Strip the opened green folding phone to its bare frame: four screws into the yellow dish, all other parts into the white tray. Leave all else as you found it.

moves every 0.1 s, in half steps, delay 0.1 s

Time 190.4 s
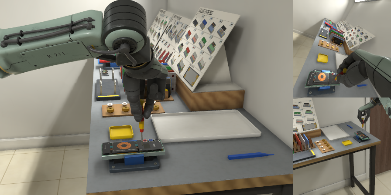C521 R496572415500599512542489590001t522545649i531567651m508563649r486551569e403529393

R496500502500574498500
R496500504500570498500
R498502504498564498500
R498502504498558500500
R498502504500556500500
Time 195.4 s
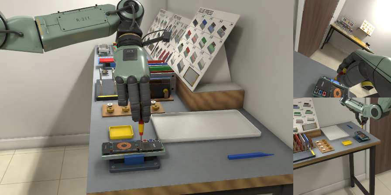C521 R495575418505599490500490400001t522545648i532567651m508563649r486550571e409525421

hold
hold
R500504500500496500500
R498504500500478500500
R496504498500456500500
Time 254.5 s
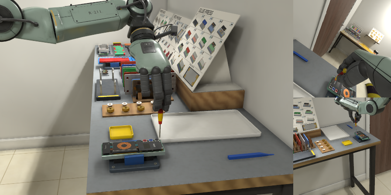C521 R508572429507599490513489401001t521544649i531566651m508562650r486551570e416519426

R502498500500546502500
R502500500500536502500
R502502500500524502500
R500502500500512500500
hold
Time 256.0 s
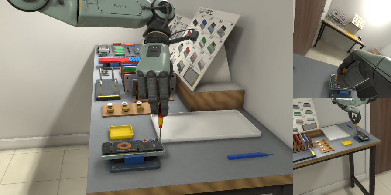C521 R508575428503599489479490403001t521544649i531566651m508562649r486550572e432504432

Rt501505498
Rt502506498i499494498
R500504500r500501499
Rr500501498
Ri498494498
R498504500500492500500
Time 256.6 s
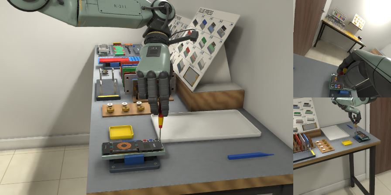C521 R508575428503599489479490403001t521545648i532566651m508563649r486551571e432504432

R498504500500476500500
R496504500500462500500
R494504500500452500500
R494504498500448500500
R494504498500444500500
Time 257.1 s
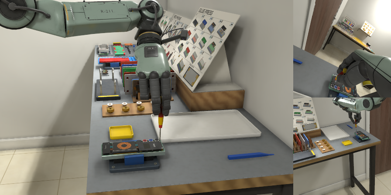C521 R508575429506599490504490401001t521545648i531566651m508562649r486551570e421515428

R496504498500440500500
R496504496500432500500
R494504494500424500500
R494504494500424498500
R496504496500430498500
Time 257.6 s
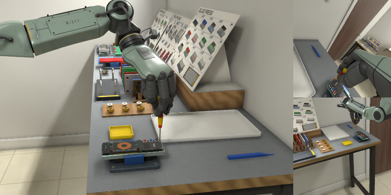C521 R507575428510599495561490421001t521545648i531566651m508562649r486551570e401529418

R496504494500434500500
R498504494502436500500
R498504496502440498500
R498504496500444498500
R498506494500446500500
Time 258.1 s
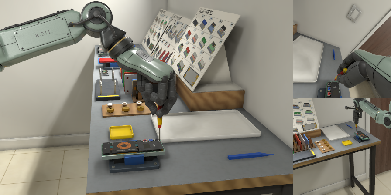C521 R507575427511599502595490471001t521545648i531566651m508562649r486551570e388535408

R500504494502446500500
R500504496502446500500
R502506496502446500500
R502504496500446500500
R502504496500444500500
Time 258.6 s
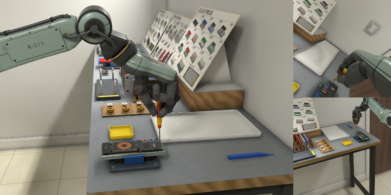C521 R506575427509599507597490522001t521545648i531566651m508562649r486551570e389535403

R502504496502440502500
R502504496502438502500
R504504496500438500500
R504504496500434500500
R504504496500426502500
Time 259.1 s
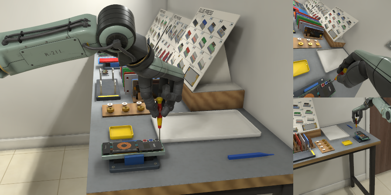C521 R507575426504599511571490570001t521545648i531566651m508562649r486551570e402531398

R504504498500428502500
R506504498502438502500
R504504500500446502500
R502504500500448502500
R502504502500450502500
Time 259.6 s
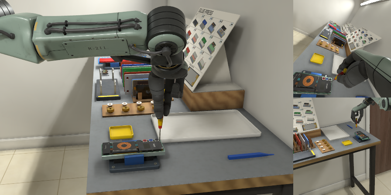C521 R508575425497599511517490598001t521545648i531566651m508562649r486551570e424517395

R502504502500456500500
R502504500500462500500
R502504500498472502500
hold
R498500500500500500500
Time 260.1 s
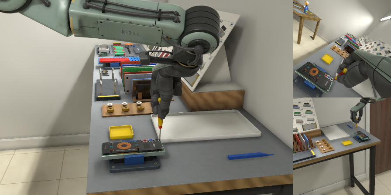C521 R509575425492599509480490597001t521545648i531566651m508562649r486551570e441500396

R498494500500510500500
R498490500500522500500
R498492500500534500500t500504499i499495498
R494496500500540500500r500500501
R494496500500542500500t501505499i498494498
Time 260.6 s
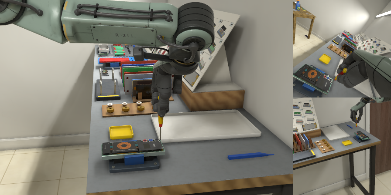C521 R508574426494599510494490599001t521545648i531566651m508563649r486551570e434508395

R496496500500544500500t501506499
R496498500500550498500r500500499
R496498500500560498500
R494496500500564500500t502506498
R494494502500564500500
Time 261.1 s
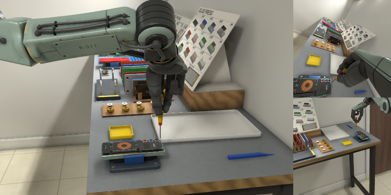C521 R508573425499599511540490591001t521545649i531567651m508563650r486551570e415523396

R496498504500564498500
R498502504500564498500
R496502504500564500500
R496500504498562500500
R498500504498558498500
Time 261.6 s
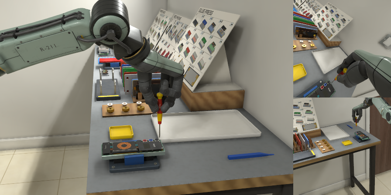C521 R507572426505599511586490551001t521545649i531567651m508563650r486551570e396533400

R500500504498554498500
R500502504498554500500
R498502504498556500500
R500500506498556498500
R500500506498554500500
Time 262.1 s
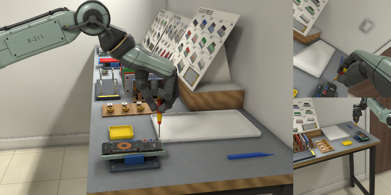C521 R506572427510599506600490499001t521545649i531567651m508563650r486551570e387535404

R500502506498554500500
R502502504498558500500
R502500504498562502500
R502500506498564502500
R504500506498566502500
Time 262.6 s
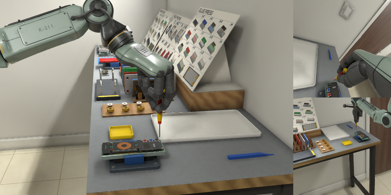C521 R506572427512599500584490447001t521545649i531567651m508563650r486551569e392534411

R504500506498570502500
R504500506498574502500
R504500504498574502500
R504500502500566504500
R504500502500558504500
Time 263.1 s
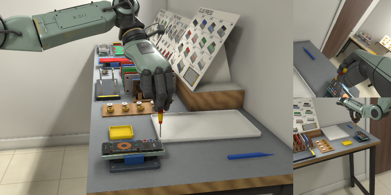C521 R507572428510599493533490406001t521545649i531567651m508563650r486551569e410524423

R504498502500554502500
R502498502500550502500
R502500500500542502500
R502502500500528502500
R500500500500514502500
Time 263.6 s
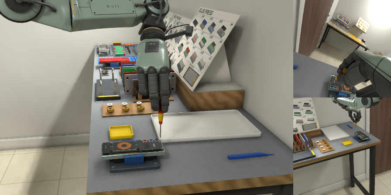C521 R508573429505599489484490402001t521545649i531567651m508563650r486551569e428508431

Rt501504499
Rt500503499i499495498r500500501
R500500500
Rr500499502
Rt501504499
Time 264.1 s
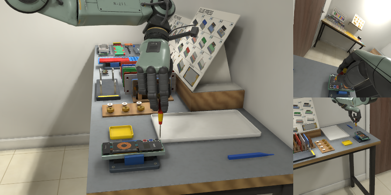C521 R508573428503599489478490403001t521544649i531567651m508563650r486551570e431504431

R500502500
R500508500500498502500
R500514502
R500514502
R500508500
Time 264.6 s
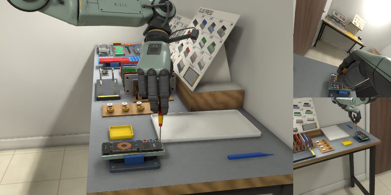C521 R508575429502599489479490403001t521544649i531567650m508563650r486550571e432503432

R500504500
Rt501505499i498494498
hold
Rt501506498r500501499
hold
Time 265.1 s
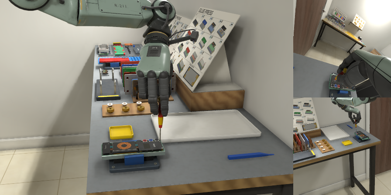C521 R508575429502599489479490403001t521545649i531567650m508563649r486550571e432503432

Rr500501498
R500504500500494502500
R498504500500478502500
R498504500502464500500
R494504498502456500500
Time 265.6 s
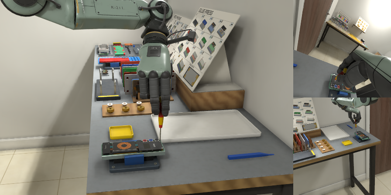C521 R508575429503599489490490401001t521545648i531567650m508563649r486551569e430506431

R494504498500450500500
R494504498500446498500
R496504498500444498500
R494504496500434500500
R494504496500426500500
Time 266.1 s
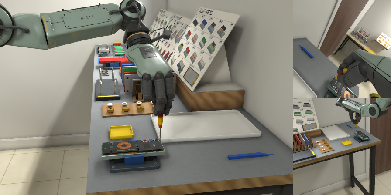C521 R507575429508599493539490408001t521545648i531567651m508563649r486551569e411523424

R494504494500422498500
R494504494500426498500
R496504494500432498500
R498504494500434500500
R498504494500438500500
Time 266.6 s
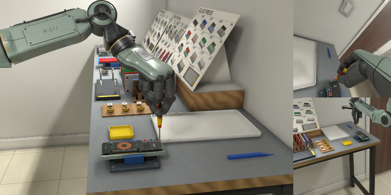C521 R506575428510599499588490454001t521545648i531567651m508562649r486551569e392533412

R498504496502444500500
R498504496502446500500
R498504494502446498500
R500504494502446498500
R500504494500446500500
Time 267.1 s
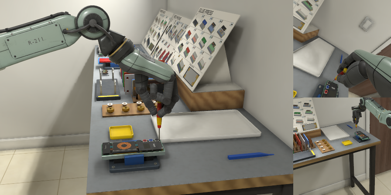C521 R506575427510599505599490505001t521545648i531567651m507562649r486551569e387535405

R502504496500446500500
R502504496502446500500
R502504494502442502500
R502504494500440500500
R504504496500438500500
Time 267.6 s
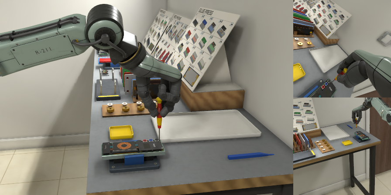C521 R507575426506599509583490555001t521545648i531567651m508562649r486551569e394533401

R504504496502436502500
R504504498502432502500
R506502498500428502500
R504502498500432502500
R504502498500442502500
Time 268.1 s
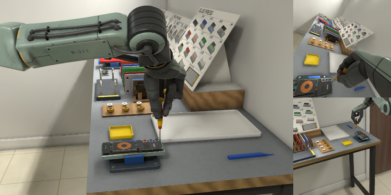C521 R508576426500599511535490593001t521545648i531567651m508562649r486551569e414524396

R504502500500450500500
R502502500500452500500
R502502500500454502500
R504502500500462502500
R504502500500470500500
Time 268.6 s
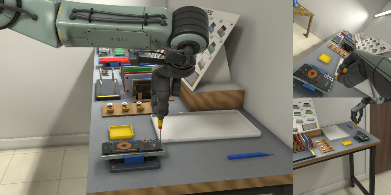C521 R508576425495599510489490599001t521545648i531567651m508562649r486551569e434508395

R502500502500472500500
R500500502500476500500
R500502502498486500500
R502500500498498500500t500503499i499495498
R502494498500508500500i499494498r500499501
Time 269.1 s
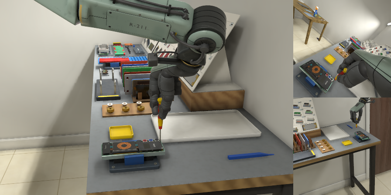C521 R509576426493599508469490595001t521545648i531567651m508563649r486551569e446494397

R498488498500518500500t501504499
R496488500500528500500
R496494500500536500500r500500501
R496498500500538500500t501505499
R498498500502538500500t501506499
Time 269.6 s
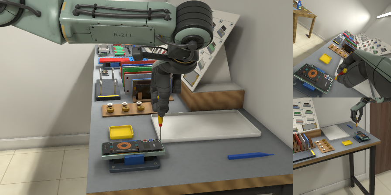C521 R508573425495599509492490599001t521544648i531566650m508563649r486550571e435507396

R498498500502540500500i498494498r500501499
R496496500500548500500
R494496502500556500500
R494496502500560498500r500500499
R494496502500562498500
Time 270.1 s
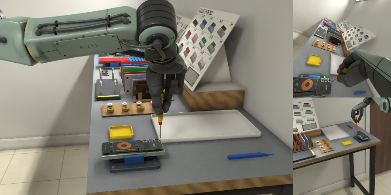C521 R508573425499599511537490592001t521545649i531567651m508563650r486551570e418522396

R496498502500562500500
R496500504500564500500
R496500504498566498500
R496500504498562498500
R498500506500558498500
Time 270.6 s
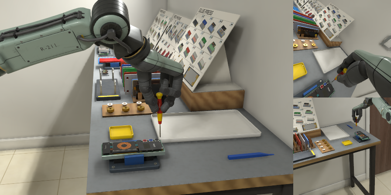C521 R507572426506599509584490554001t521545649i531567651m508563650r486551569e397532400

R498502504500556500500
R498502504498554500500
R500502504498554500500
R500502506498554500500
R500500506498556500500
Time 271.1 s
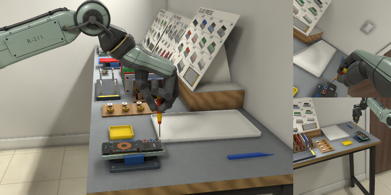C521 R506572427510599506599490503001t521545649i531567651m508563650r486551569e388535404

R500500506498556500500
R502500506498556500500
R502502504498558500500
R502502504498562502500
R502500506498564502500
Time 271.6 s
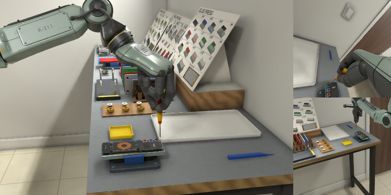C521 R506572427512599500586490451001t521545649i531567651m508563650r486551569e390534410

R504500506498568502500
R504502506498574502500
R506500506498576502500
R506500504498570504500
R504498502500562504500
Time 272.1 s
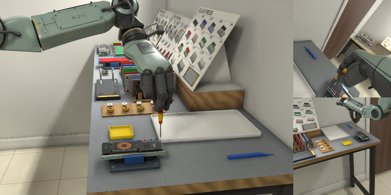C521 R507572428509599493537490407001t521545649i531567651m508563650r486551569e407526422

R502498502500556502500
R502498502500552502500
R504498500500548502500
R504502500500540502500
R502502500500526502500
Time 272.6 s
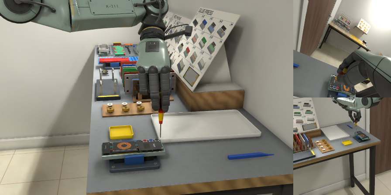C521 R508572429504599489487490401001t521545649i531567651m508563650r486551569e426510430

R500500500500512502500
Rt501504499
Ri499494498r500500501
Rr500499502
hold
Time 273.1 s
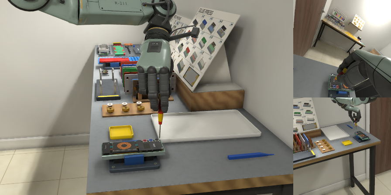C521 R508573429502599489479490403001t521545649i531567651m508563650r486551570e432503432

hold
R500506500502500500500
R498512500504500498500
R498514500
R500512500
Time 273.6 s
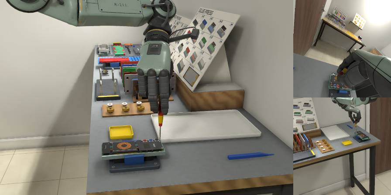C521 R508574429503600491479491403001t521545649i531567651m508563650r486550571e432504431

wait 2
Rt501505498
Ri498494498
Rt501506498r500501499
hold
R498504500500496500500r500501498
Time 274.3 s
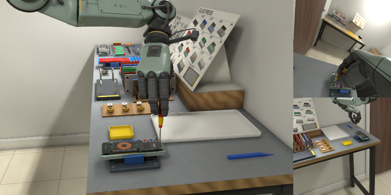C521 R508575429503600491479491403001t521545648i531567651m508563649r486550571e432504431

R498504500500480500500
R498504500500464500500
R496504498500454500500
R494504498500446500500
R494504498500442500500
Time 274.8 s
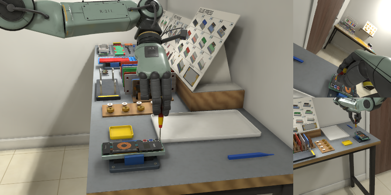C521 R508575429505600492507492401001t521545648i531567651m508563649r486551569e422513428

R494504498500440500500
R494504496500434498500
R496504494500424498500
R496504494500422500500
R496504494500430500500
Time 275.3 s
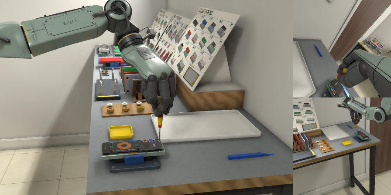C521 R507575428509600497565492425001t521545648i531567651m508563649r486551569e402529418

R496504494500434498500
R498504496500436498500
R498504496500440498500
R498504494502442500500
R498504494502444500500
